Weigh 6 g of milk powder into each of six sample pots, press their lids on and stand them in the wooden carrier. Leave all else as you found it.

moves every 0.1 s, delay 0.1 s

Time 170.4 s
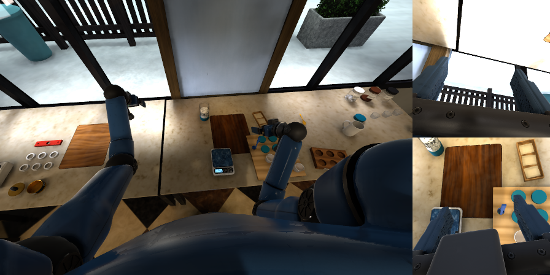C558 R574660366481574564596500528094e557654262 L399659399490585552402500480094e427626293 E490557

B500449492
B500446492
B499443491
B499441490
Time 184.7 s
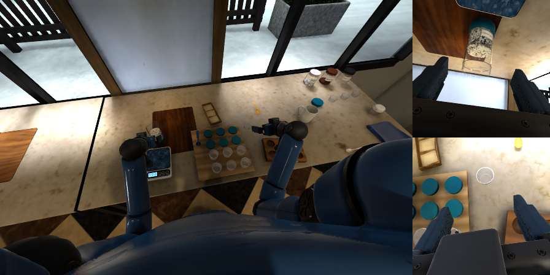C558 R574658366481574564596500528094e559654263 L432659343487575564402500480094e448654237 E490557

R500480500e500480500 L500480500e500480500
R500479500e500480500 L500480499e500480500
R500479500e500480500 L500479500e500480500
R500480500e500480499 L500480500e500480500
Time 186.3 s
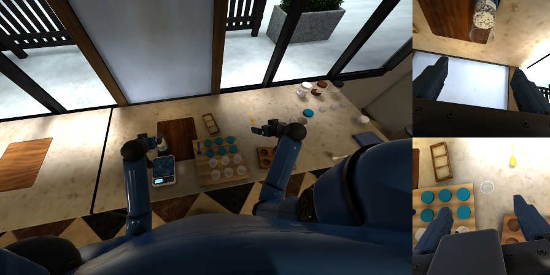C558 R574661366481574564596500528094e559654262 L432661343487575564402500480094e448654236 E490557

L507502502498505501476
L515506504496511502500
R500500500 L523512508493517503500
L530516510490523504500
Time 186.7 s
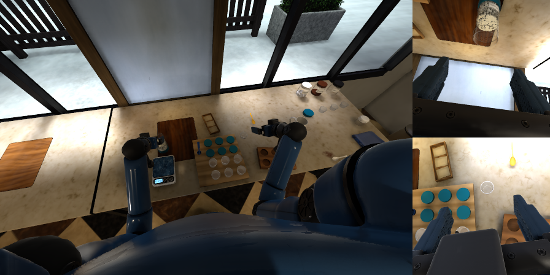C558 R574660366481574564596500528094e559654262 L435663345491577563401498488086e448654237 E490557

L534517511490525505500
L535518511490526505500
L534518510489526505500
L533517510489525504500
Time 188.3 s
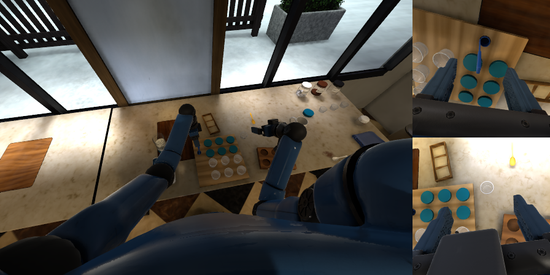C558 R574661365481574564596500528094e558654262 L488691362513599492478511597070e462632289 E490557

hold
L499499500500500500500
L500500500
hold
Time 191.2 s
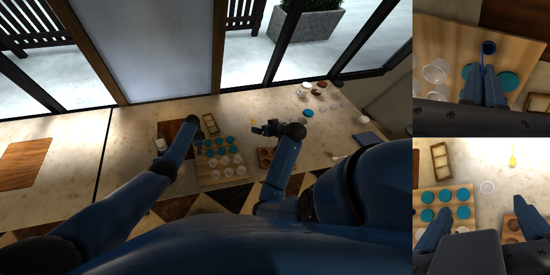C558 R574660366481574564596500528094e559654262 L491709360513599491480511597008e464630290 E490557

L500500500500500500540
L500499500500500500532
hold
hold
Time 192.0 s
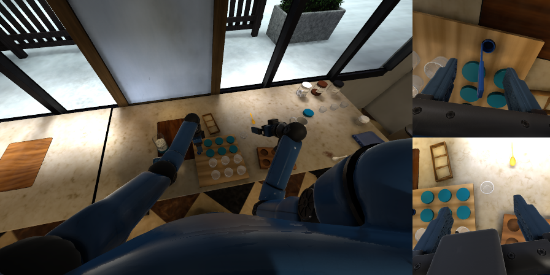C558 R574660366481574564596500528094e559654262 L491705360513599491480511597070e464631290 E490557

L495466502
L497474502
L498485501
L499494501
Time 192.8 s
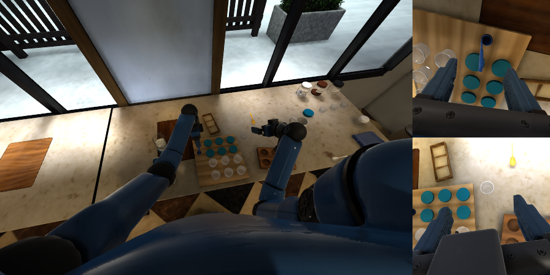C558 R574660366481574564596500528094e559654262 L489692362513599491480511597070e463632289 E490557

L502511499500500500460
L503518498500500500460
L503522498
L503525498500500500460
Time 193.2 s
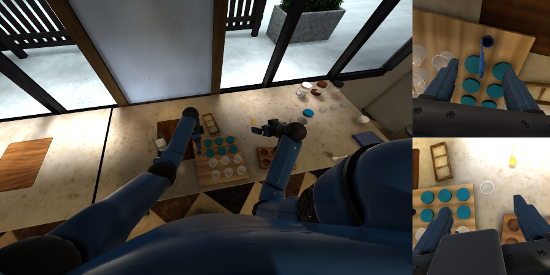C558 R574660366481574564596500528094e559654262 L490698361513599491480511597059e463632289 E490557

L503524498
L502519498501501500500
L502513498
L501507499
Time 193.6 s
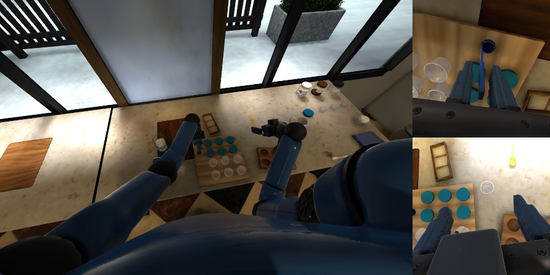C558 R574660366481574564596500528094e559654262 L491707360512599491481511597026e464630290 E490557

hold
hold
L500499500500500500474
hold
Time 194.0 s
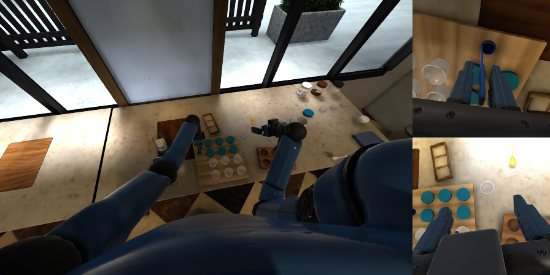C558 R574660366481574564596500528094e559654262 L491709360512599492481511598020e464630290 E490557

hold
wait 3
L500500500500500500540
L500500500500500500540
L500499500500500500540
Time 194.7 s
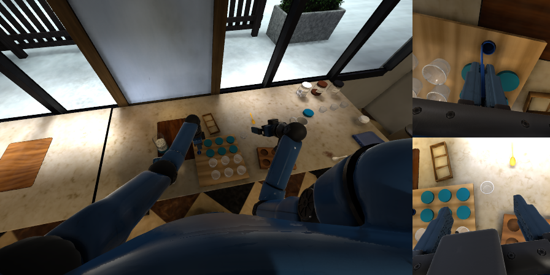C558 R574660366481574564596500528094e559654262 L491709360512599492481511598009e464630290 E490557

L500499500500500500540
hold
hold
hold
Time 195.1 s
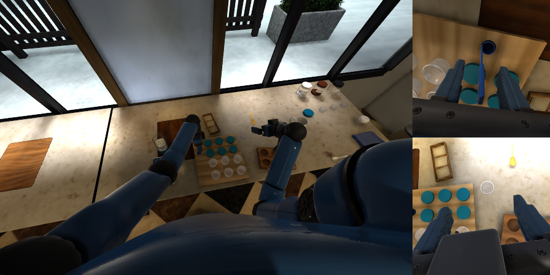C558 R574660366481574564596500528094e559654262 L492708360512599492481511598049e465630290 E490557

hold
L499496500500500500520
L498489501
L497479501
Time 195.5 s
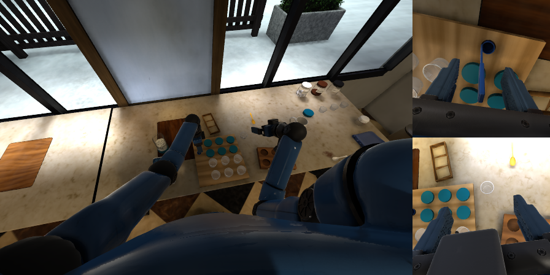C558 R574660366481574564596500528094e559654262 L491707360512599492481511598069e464630290 E490557

L496467502
L496466502
L497474502
L498485501
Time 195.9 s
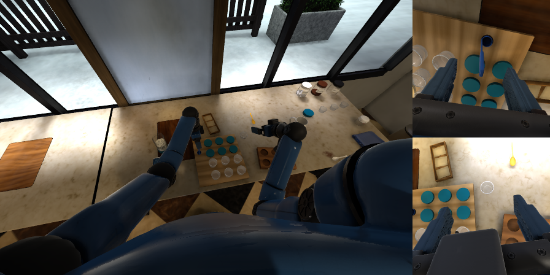C558 R574660366481574564596500528094e559654262 L490696361512599492481510598070e463632289 E490557

L499494501
hold
hold
hold
L501505499500500500460
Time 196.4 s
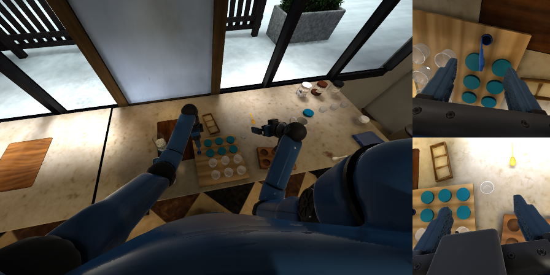C558 R574660366481574564596500528094e559654262 L489692362512599492481511598070e463632289 E490557

L502511499500500500460
L502518498500499500460
L503523498500499500461
L503525497
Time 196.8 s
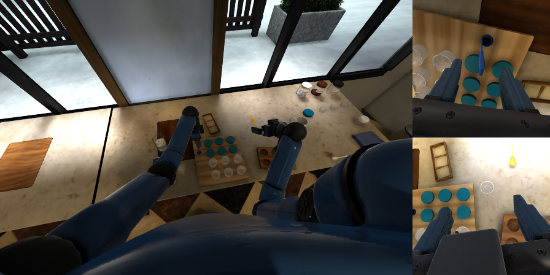C558 R574660366481574564596500528094e559654262 L490696361512599491480511597050e463632289 E490557

L503524498
L502520498500499500500
L501513498
L501506499
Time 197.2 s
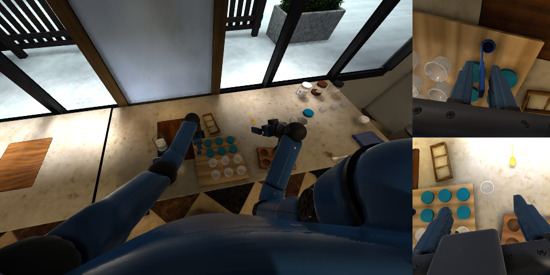C558 R574660366481574564596500528094e559654262 L491707360512599491479511597026e464630290 E490557

hold
hold
L500499500500500500474
hold
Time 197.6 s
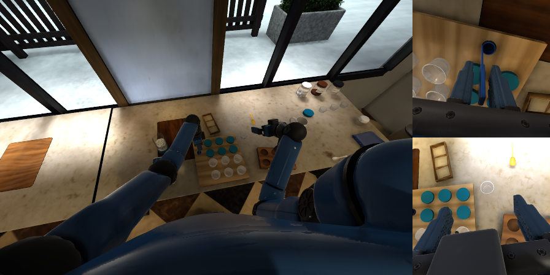C558 R574660366481574564596500528094e559654262 L492709360513599491479511597026e464630290 E490557

hold
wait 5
L500500500500500500540
L500500500500500500540
L500500500500500500540
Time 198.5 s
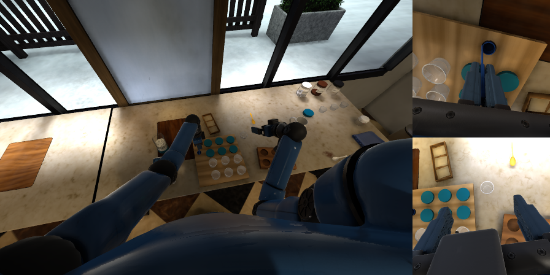C558 R574660366481574564596500528094e559654262 L492708360513599491479511597009e464630290 E490557

L500500500500500500540
L500500500500500500540
L500500500500500500540
L500500500501500500540
L500500500501500500540
L500500499500500500532
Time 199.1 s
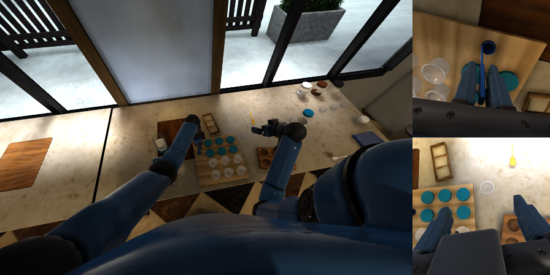C558 R574660366481574564596500528094e559654262 L491708360512599492479511597019e464630290 E490557

L500499500
hold
hold
L499496500500500500520
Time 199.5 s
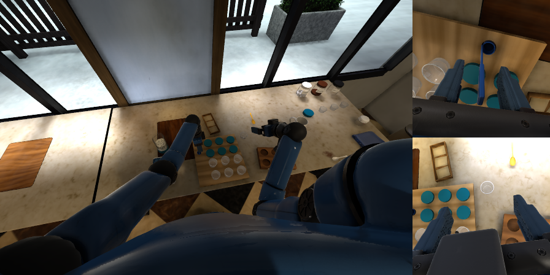C558 R574660366481574564596500528094e559654262 L492708360512599492479511597051e464630290 E490557

L498489501
L497478502
L496467502
L496466502
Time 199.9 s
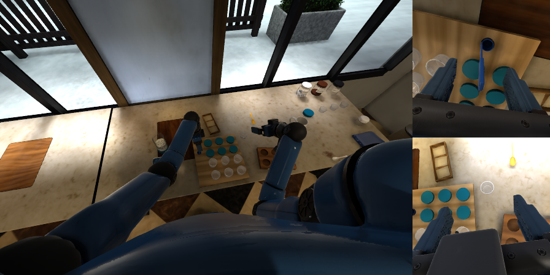C558 R574660366481574564596500528094e559654262 L491701361512599492479511597071e464631289 E490557

L497474502
L498485501
L499494501
hold
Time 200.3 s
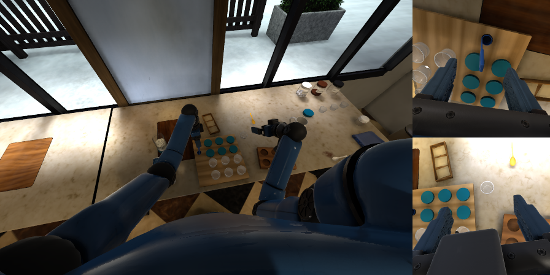C558 R574660366481574564596500528094e559654262 L489692362512599492479511597071e463632289 E490557

L500500500
hold
L500504499500500500460
L501512498500500500460
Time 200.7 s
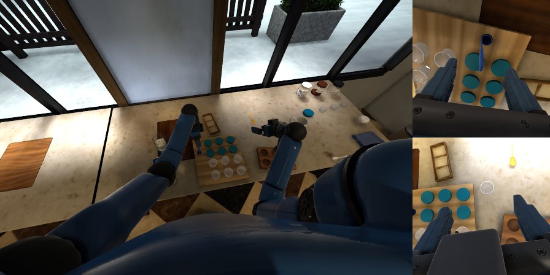C558 R574660366481574564596500528094e559654262 L489692362512599492479511597071e463632289 E490557

L502521498500500500460
L503528497500500500465
L502528497
L502523498
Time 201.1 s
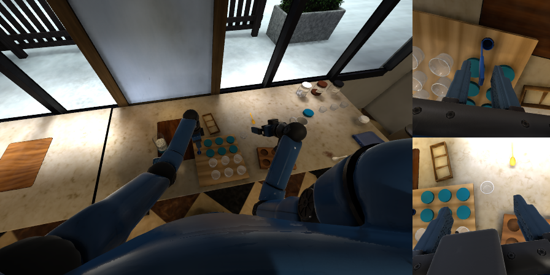C558 R574660366481574564596500528094e559654262 L490702360512599491479511597031e464632289 E490557

L501515499
L500506499
L500501499
hold
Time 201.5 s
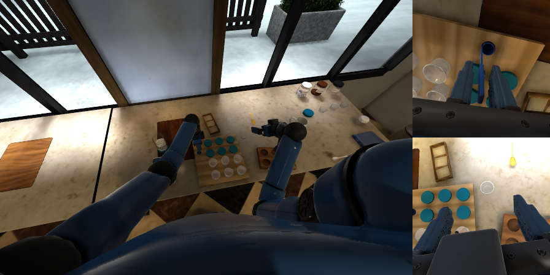C558 R574660366481574564596500528094e559654262 L491707360512599491479511597026e464631290 E490557

hold
L500499500500500500474
hold
hold
L500500500
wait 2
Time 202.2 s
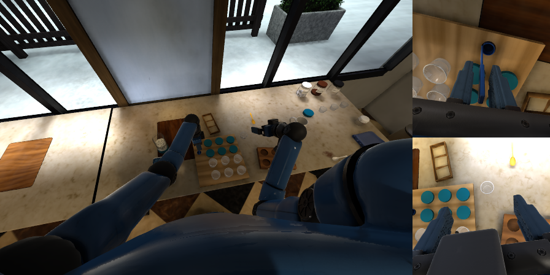C558 R574660366481574564596500528094e559654262 L491708360512599491479511597026e464631290 E490557

hold
hold
hold
hold
R495504496499498499472 L500492500
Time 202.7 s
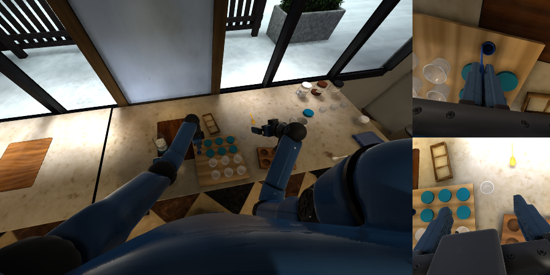C558 R574660366481574564596500528094e559654262 L491708360512599491479511597008e464631290 E490557

R489509490498496499500 L499483500500499500500
R480516483497493498500 L498474500500495500500
R471523477496490497500 L495469500500489500500
R467527473495489496500 L492472501500480500500
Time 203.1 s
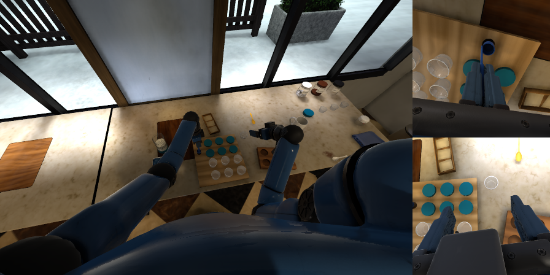C558 R569665361479577561594499534079e557654258 L490701360513599492476511596007e463633288 E490557

R467528472494488496500 L489480502500472500500
R467528473494488496500 L486485503500468499500
R467529473494488497500 L485488504499468498500
R466529472495488497500 L486490504499468498500
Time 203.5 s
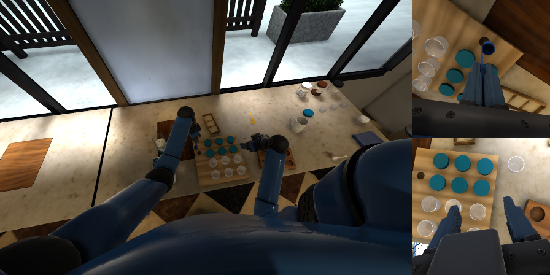C558 R555677350474583550586496550066e553654246 L486691361515599498441511580007e460636284 E490557

R467529472495488496500 L489492502500468498500
R467528472494488496500 L489493501501468498500
R468528471494488497500 L488493502501468498500
R468528472495488497500 L487493502500468498500
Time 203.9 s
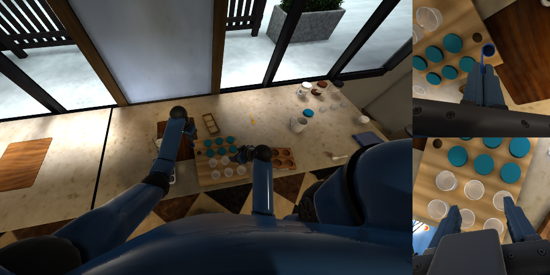C558 R542689338472587540577496564066e554653236 L481687362518598505413513548006e457639280 E490557

R468528472494488496500 L487493502500468497500
R468527473494489496500 L486492502500468497500
R471525476495490497500 L486492501500468498500
R479519482496492498500 L486493501500468498500
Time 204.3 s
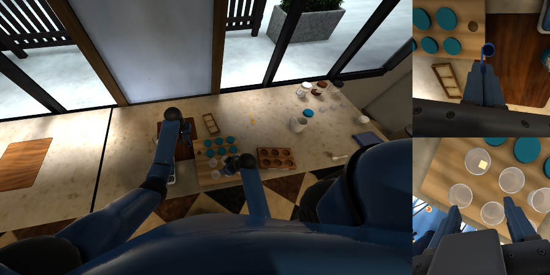C558 R526703324471593525562498578066e559652231 L474684363516598515402517495006e455642276 E490557

R487512488498494499500 L486493501500468498500
R494505494499497500500 L485492500500468497500
L485492500500468496500
L482491501500469494500
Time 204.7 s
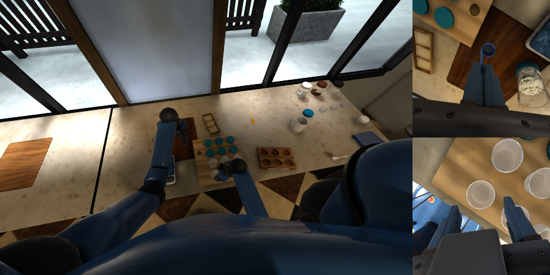C558 R520709319472594519555499583066e561652231 L469681363511597521413520455006e453644273 E490557

L479491501499469493500
L478491500499469492500
L478491499499469492500
L479491499500469491500
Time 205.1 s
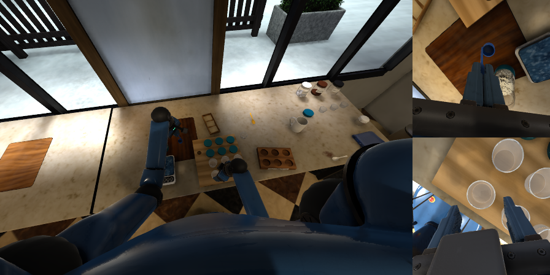C558 R520709318471594519555500583066e561652231 L459677363509596526451527417006e450644272 E490557

L479491499500469491500
L480491498499469492500
L480492497499469492500
L480494497499469492500
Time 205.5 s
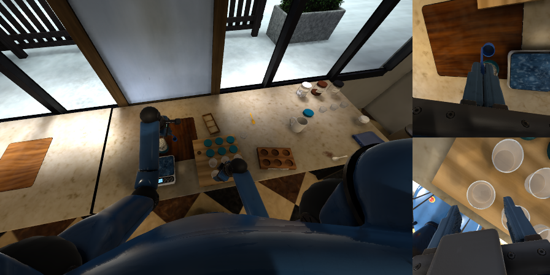C558 R520709318471594519555500583066e561652231 L451673363509595529493530405006e447645271 E490557

L480495498499469491500
L475495499499470491500
L469496499498470490500
L462498501497470489500
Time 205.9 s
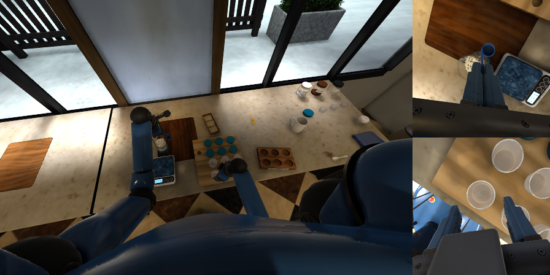C558 R520709318471594519555500583066e561652231 L440670361507595532546525415006e444646270 E490557

L459501502497473489500
L467502501498479492500
L479502501498486495500
L490501500499493498500
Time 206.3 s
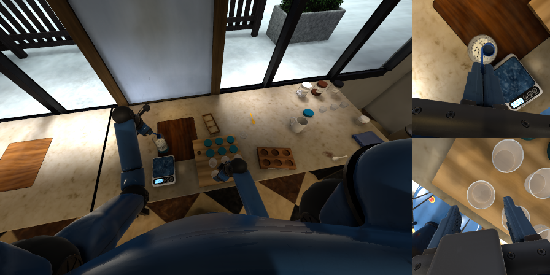C558 R520709318471594519555500583066e561652231 L424670362509594532579512440006e438644271 E490557

hold
L500499500500500500500
hold
R499501500 L500500500
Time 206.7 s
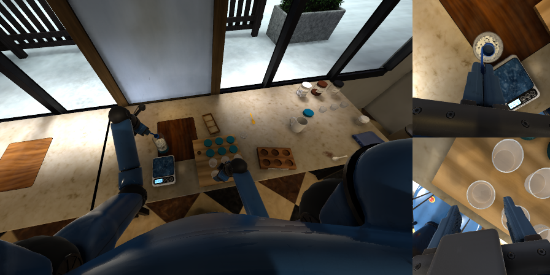C558 R520709318471594519555500583066e561652231 L421671362509595531583510445006e437644272 E490557

R497507501
R495514503
R492522505
R491526506
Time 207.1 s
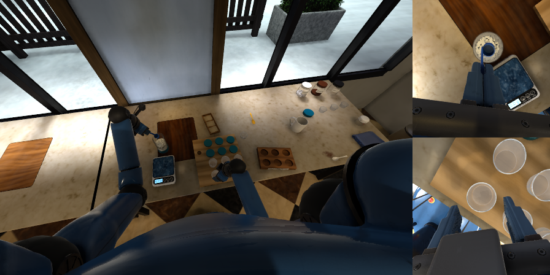C558 R519712319471594519555500583066e561652232 L421671362509595531583510445006e437644272 E490557

R492523506
R494517504
R497509502
R499503500
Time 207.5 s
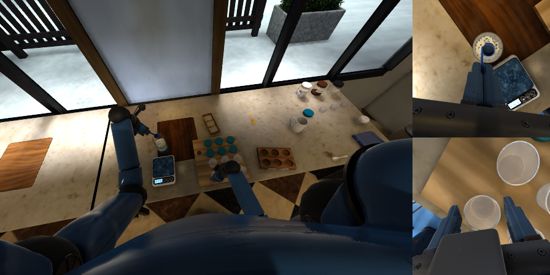C558 R515722321471594519555500583066e560653237 L421671362509595531583510445006e437644272 E490557

hold
R500499500500500500496
hold
R500500500
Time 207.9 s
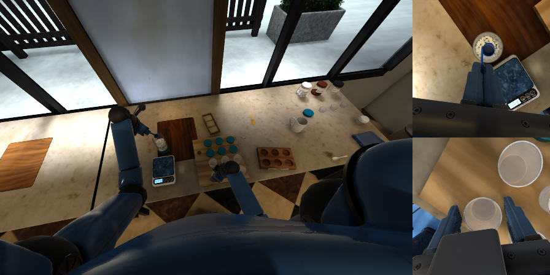C558 R515723322471594519555500583066e560653237 L421671362509595531583510445006e437644272 E490557

hold
R500500499500500500496
hold
R501499500500500500496
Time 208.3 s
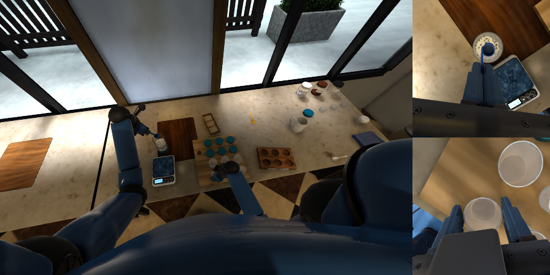C558 R515723321471594519555500583058e560653237 L421671362509595531583510445006e437644272 E490557

hold
R500500500500500500496
hold
R500500500500500500496
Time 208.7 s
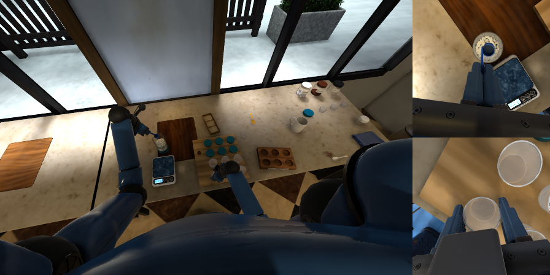C558 R515723321471594519555500583052e560653237 L421671362509595531583510445006e437644272 E490557

hold
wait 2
R500492500 L502505503496500503500
R499482500 L505512506492500506500
R495471501 L507517510490501508500
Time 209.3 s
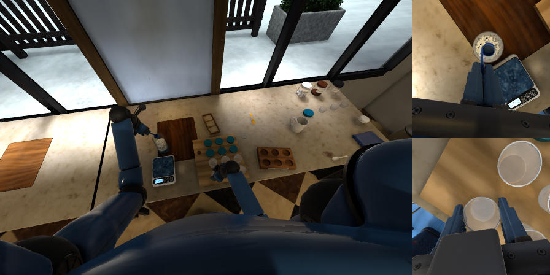C558 R515721322471594519555500583051e560653237 L422672362508595529583510444006e437643273 E490557

R488465503500499500500 L508521511488501510500
R471476506500495500500 L509523512487500511500
R456492508500493500500 L509524512488500510500
R449499510499492500500 L507528509493500508500
